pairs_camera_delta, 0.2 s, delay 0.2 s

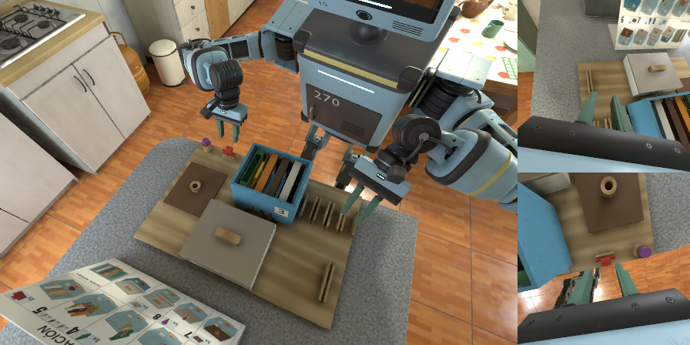R -98 -118 824, -6 67 74, -91 -33 23, 41. L 211 93 569, -45 82 37, -73 -57 39, 26. Base. Camera 743, -2 -55 -84

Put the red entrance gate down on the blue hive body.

R: position x=-2 y=+26 z=+45 rotation rx=+0.3 ry=+0.2 rz=-0.8 | L: position x=+0 y=+0 z=+0 | base forward=+0 left=+0 turn_left=+0.0
